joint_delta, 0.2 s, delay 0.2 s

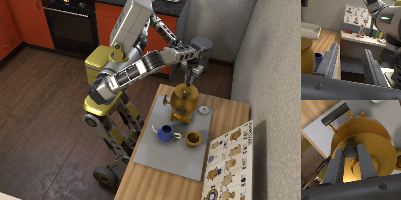R joints 131 -19 -121 66 -34 75 169, 397 140 252, 0 0 -100, 97 -24 0, 23. L joints 68 109 -95 127 5 74 -118, 230 231 277, 1 -99 12, -100 -1 0, 40. Torso joints 356. Base. Camera 550 -925 1202, -23 65 -73, 93 38 5

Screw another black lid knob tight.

R500500500500500500500515 B500500500
